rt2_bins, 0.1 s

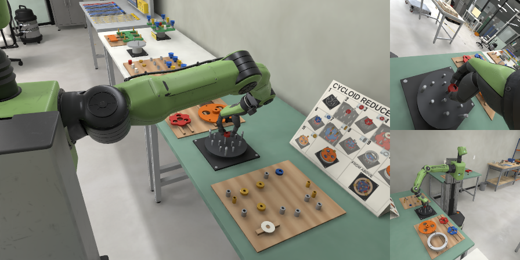R 391 -579 927, -1 1 -100, 70 71 1, 21, tips 14 29 124, 24 64 125, 6 65 125, -10 43 56. Base. Camera -476 -217 1570, 80 -21 -56, -24 -97 2

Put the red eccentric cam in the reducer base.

0 128 129 126 126 128 126 238 128 128 128 128 128 128 128 128 128 128 128 128 128 128 128
